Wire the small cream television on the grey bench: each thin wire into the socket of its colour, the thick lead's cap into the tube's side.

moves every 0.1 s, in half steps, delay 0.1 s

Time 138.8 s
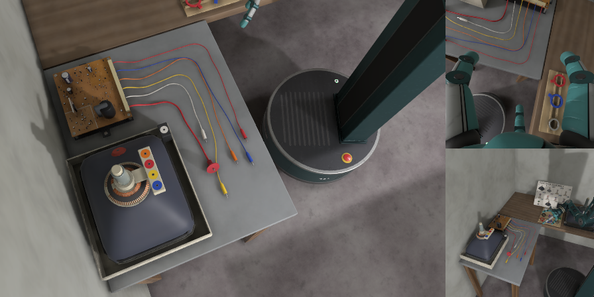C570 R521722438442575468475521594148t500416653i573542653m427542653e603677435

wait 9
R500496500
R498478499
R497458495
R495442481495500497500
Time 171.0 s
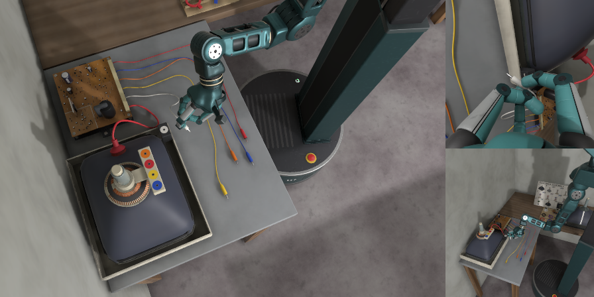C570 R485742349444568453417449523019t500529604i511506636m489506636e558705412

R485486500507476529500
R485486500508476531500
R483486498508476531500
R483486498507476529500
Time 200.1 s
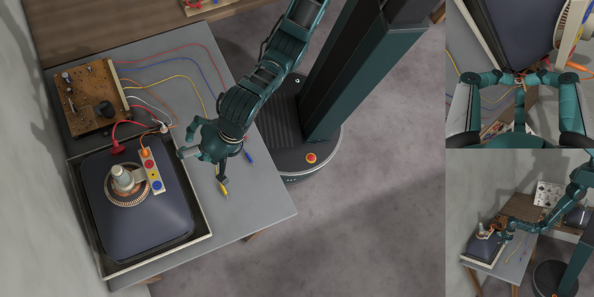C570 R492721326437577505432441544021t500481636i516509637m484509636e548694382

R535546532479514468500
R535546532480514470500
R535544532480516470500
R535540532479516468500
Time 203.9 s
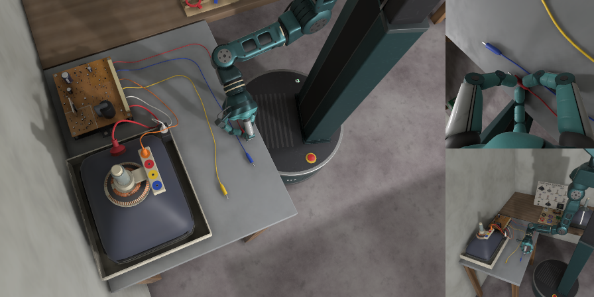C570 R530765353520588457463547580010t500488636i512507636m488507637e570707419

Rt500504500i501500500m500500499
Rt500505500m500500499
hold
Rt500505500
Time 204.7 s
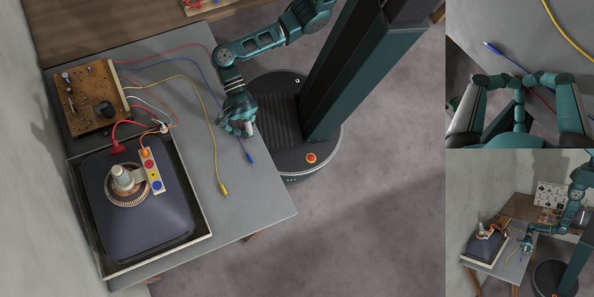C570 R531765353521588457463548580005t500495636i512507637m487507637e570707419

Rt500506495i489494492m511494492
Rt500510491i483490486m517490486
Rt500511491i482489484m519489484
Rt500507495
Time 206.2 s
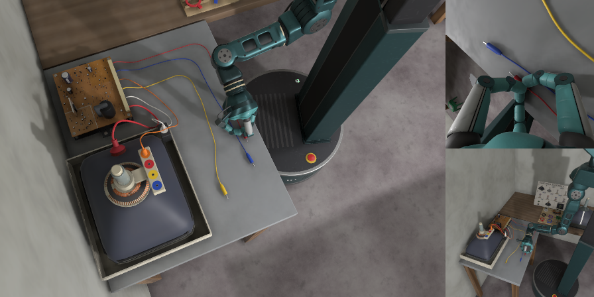C570 R531765353521588457463547580004t500503630i512507636m488507636e570707419

Rt500513489m512493491
Rt500513488
Rt500511489i488493491
Rt500511489
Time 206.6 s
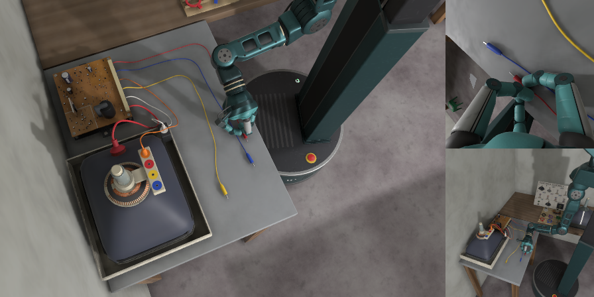C570 R531765353521588457463547580014t500519618i512507636m488507637e570707419

Rt500509490i490494493m510494493
hold
hold
R498506499505500503500
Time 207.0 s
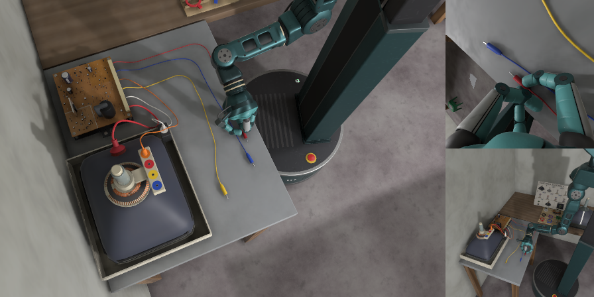C570 R531765353521588457463547580022t500530606i512507636m488507637e570707419

R498510499510500506500
R498512499510500506500
R500510498509502504500t500499497
Ri493496495
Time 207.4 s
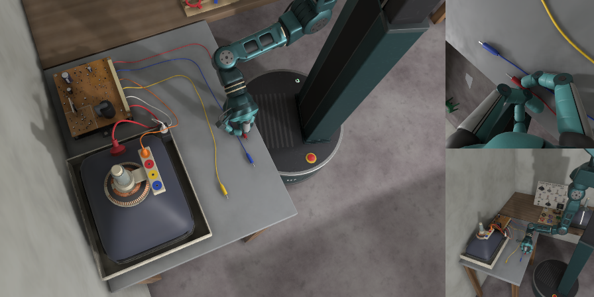C570 R530766353517591463462541583019t500530605i510506636m489506636e570707419

R500508500502500501500
hold
hold
R500488500t500500501m505497497
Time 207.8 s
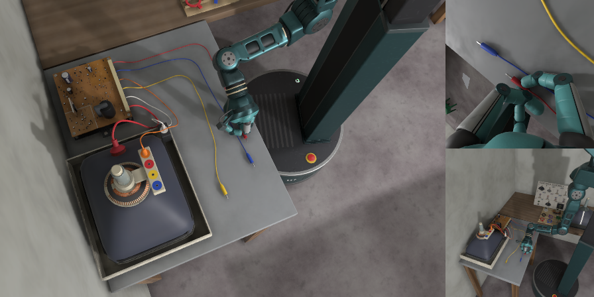C570 R530766353516592464461540583019t500529603i510506636m489506636e570707419

R497468497500498500500i495497497
R487446491503494505500t500500502
R478438485507490513500
R465442478512486522500
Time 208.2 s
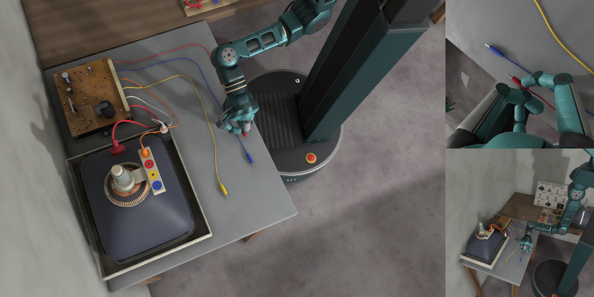C570 R527755351513594468455534583019t500529605i511506636m489506636e569707418

R457452470515482525500t500500498
R454462464518482529500
R453466462518482529500
R453466462518484530500
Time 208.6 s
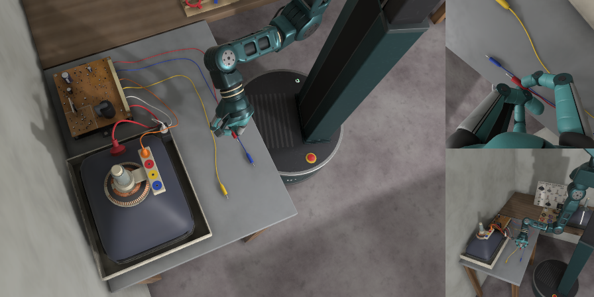C570 R518748345498598479441516579019t500529603i511506636m489506636e560706411

R453462462518484530500
R453460462518484530500
R453460462518484530500
R455458462516486531500
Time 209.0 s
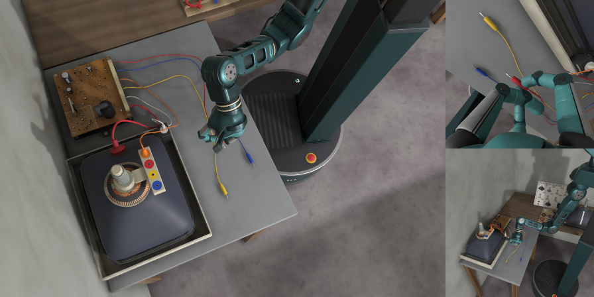C570 R508741337479597491431492572019t500529603i511506636m489506636e553702400

R455456462518486530500
R458454465518486530500
R458452465518484530500
R461450467520484528500
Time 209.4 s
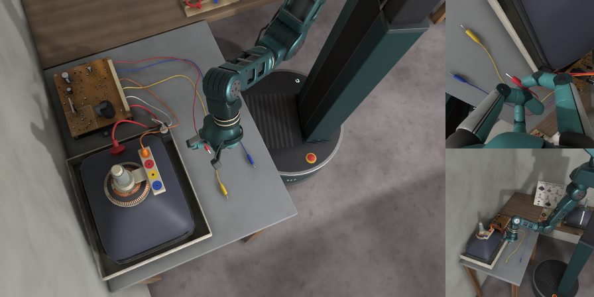C570 R498731330458591499429468562019t500529603i511506636m489506636e548697389

R462446464520484528500
R464444464520486530500
R466442465520486530500
R467442467520486530500
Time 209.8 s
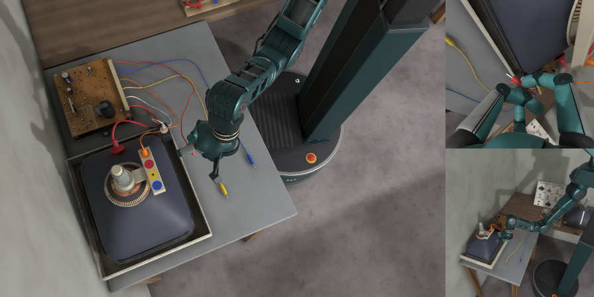C570 R490719323440580506432445548019t500529603i511506636m489506636e546690378

R465442468520484530500
R463442470520484530500
R462444473520486530500
R463448476520486530500
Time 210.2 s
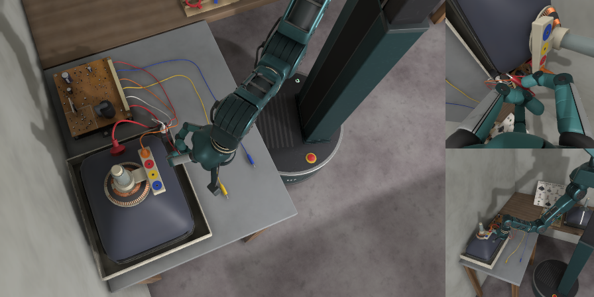C570 R481706316422562510443424530019t500529603i511506636m489506636e545684370

R460452479520486530500
R460456481521486528500
R458460482521486528500
R463468485521486526500
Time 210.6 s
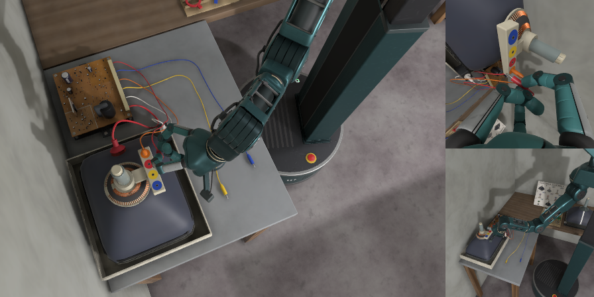C570 R472696312410544509458410512019t500529603i511506636m489506636e544679364

R470482487518488520500
R480502493512492515500
R489520497509496510500
R496520499
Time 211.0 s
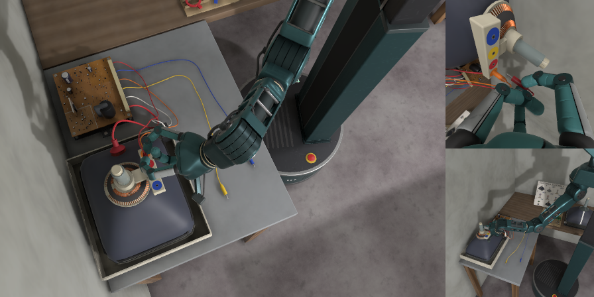C570 R468696311406534508466406502019t500529603i511506636m489506636e545678363

hold
hold
hold
hold
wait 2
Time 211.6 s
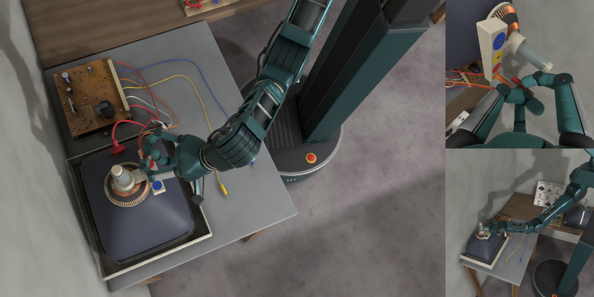C570 R468697311406534508466406502019t500529603i511506636m489506636e545678363

hold
hold
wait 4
R500510502497500497500
R502520501497500495500
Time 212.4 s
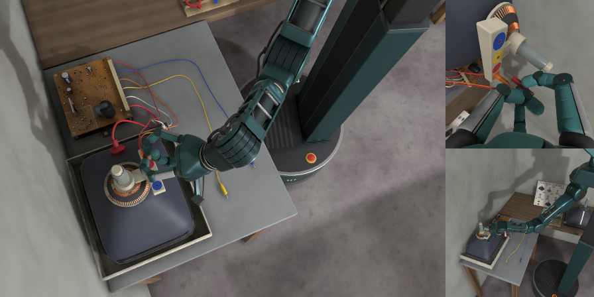C570 R468697311406534508466406502019t500529603i511506636m489506636e545678364

R500524502497500497500
R500520500
R500518500
R502514500
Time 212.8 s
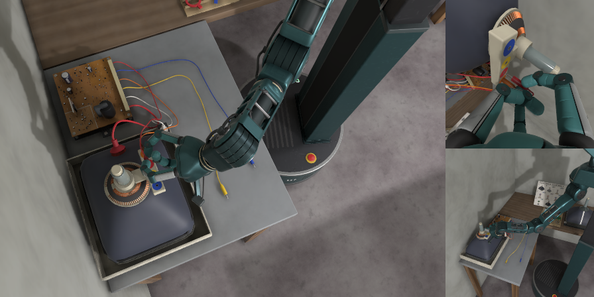C570 R468702311407536507464407504019t500529603i511506636m489506636e545679365

hold
hold
hold
hold
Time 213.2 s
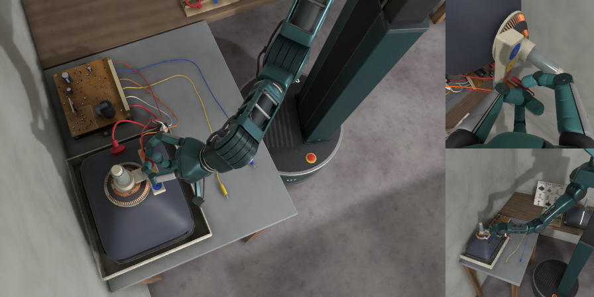C570 R469703311407536507464407504019t500529603i511506636m489506636e545680365

Rt500477530i492495495m508496495
Rt500478531i481489484m519489484
Rt500488519i473484470m527484470
R498502500t500507493i471483464m529483464
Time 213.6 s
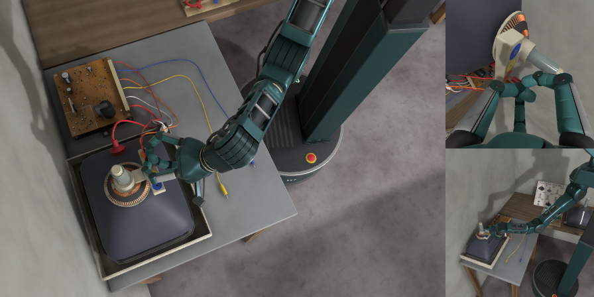C570 R469703311407536507464407504008t500513626i510506637m490506637e545680365

Rt500508491i471483463m529483463
Rt500505494i471483463m530483463
Rt500500501i471483465m529483465
R502500500t500498503
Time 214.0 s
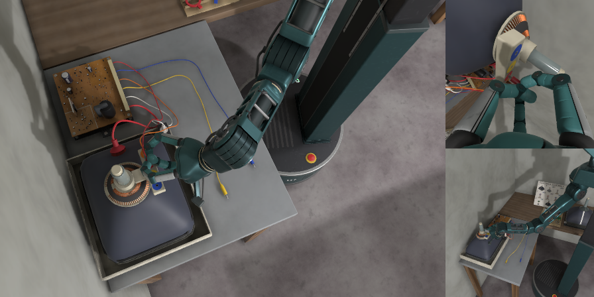C570 R468704311407536507464407504012t500521618i509505635m490506635e545680365

R500504500
R500508500t500499500
R500512500t500500499
R502518501
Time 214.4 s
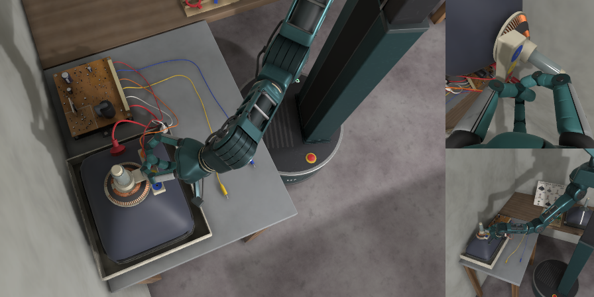C570 R468704311407536507464407504010t500519621i509505635m490506635e545680365

R502522501
R504526501
R502524500
R504528501
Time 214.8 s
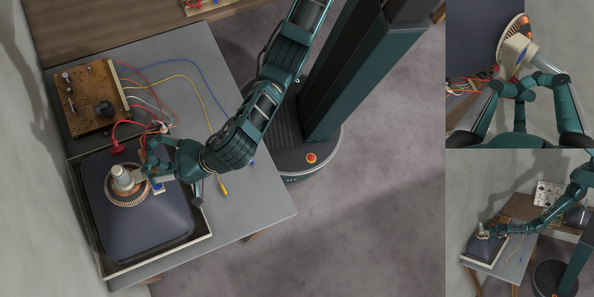C570 R468706311407535507465406505010t500519620i509505635m490506635e545680365

R504530501t500500501m529483466
R504532501
hold
Rt500501499
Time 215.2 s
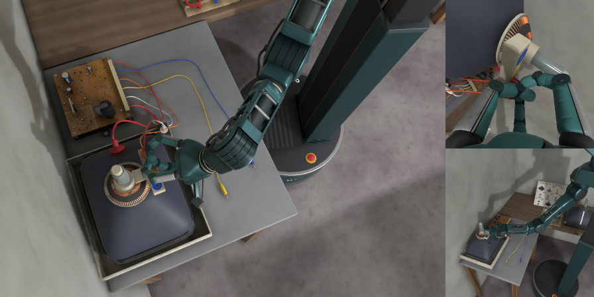C570 R468706311407535507466406506011t500520620i509505635m490506635e545680365

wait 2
R502520500501500498500
R500506500500500500500t500500501
R500502500
R500500500
Rt500500499
